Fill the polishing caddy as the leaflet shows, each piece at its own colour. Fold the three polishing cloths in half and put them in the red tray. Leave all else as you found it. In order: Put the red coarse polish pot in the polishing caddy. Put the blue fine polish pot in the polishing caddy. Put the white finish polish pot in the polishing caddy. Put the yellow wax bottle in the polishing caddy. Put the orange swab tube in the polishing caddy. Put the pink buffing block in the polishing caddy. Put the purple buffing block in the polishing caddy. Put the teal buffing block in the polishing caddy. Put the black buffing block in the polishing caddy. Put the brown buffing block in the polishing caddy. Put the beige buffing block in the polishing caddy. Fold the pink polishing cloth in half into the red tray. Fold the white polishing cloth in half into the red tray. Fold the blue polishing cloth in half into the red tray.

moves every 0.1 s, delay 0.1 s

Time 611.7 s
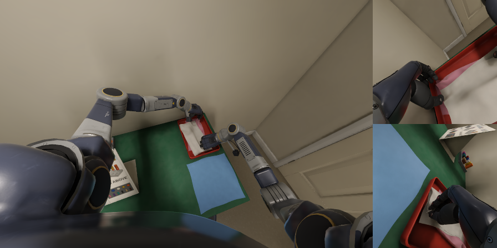C556 R529680328493597523404500470000t515540625i521553626m504550626r487549622l472550610e578624255 L514669375497600508406500466040t515480624i521426625m504426625r487425622l472423609e434579325 E512556

Rt500508499m500497499
Rt501507497
Rt501512495i499491497m501497498
Rt502517494i498488496m501496498
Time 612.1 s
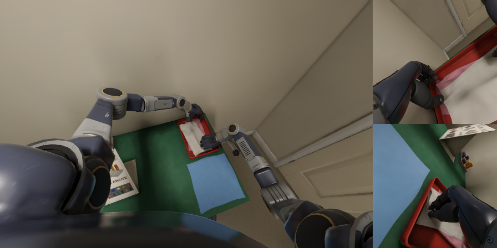C556 R529680328493597523404500471000t514541626i522552626m504547625r487547621l472549610e578624255 L514669375497600508406500466040t515480624i521426625m504426625r487425622l472423609e434579325 E512556

hold
hold
hold
R500498499
R501496500
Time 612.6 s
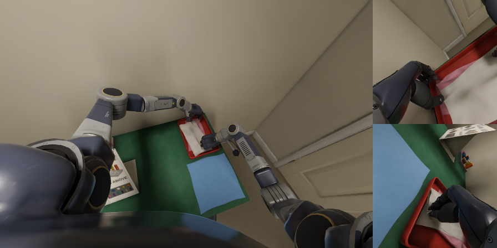C556 R529680328493597523404500470000t514542625i521552626m504546625r487547621l472549610e578624255 L514669375497600508406500466040t515480624i521426625m504426625r487425622l472423609e434579325 E512556

R502495500
R502494500
R502494500
R502494499500501500500
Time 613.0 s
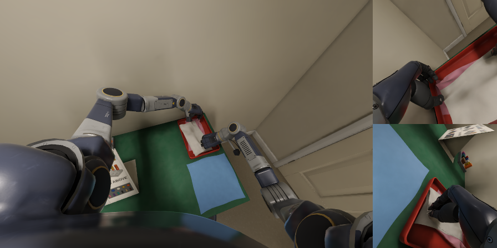C556 R530679329493597523404500471000t514542625i521552626m504546625r487547621l472549610e578624255 L514669375497600508406500466040t515480624i521426625m504426625r487425622l472423609e434579325 E512556

R502495499
R501496499
R501497500
hold
